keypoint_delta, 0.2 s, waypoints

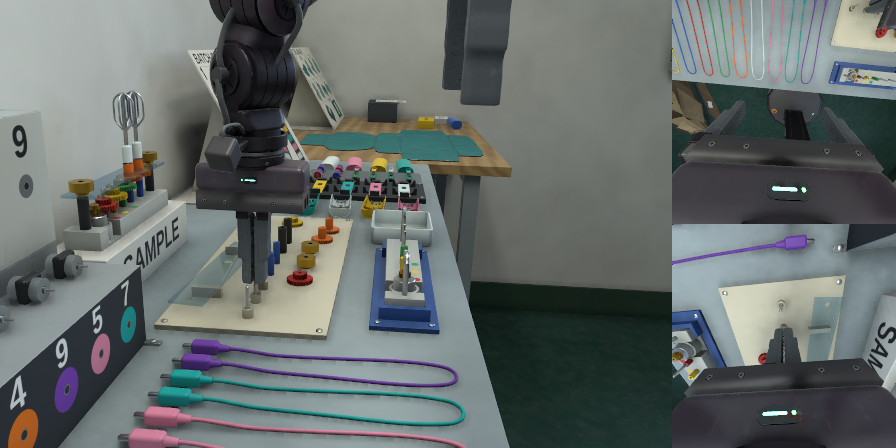R -83 239 606, -1 100 0, -100 -1 10, 2. L 85 19 392, 0 100 0, 9 0 100, 110. Base. Camera 1082, 1 29 96, 100 -2 0

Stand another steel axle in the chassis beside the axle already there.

R500496500495501500504501499 L500500500500500500500500500 B500500500
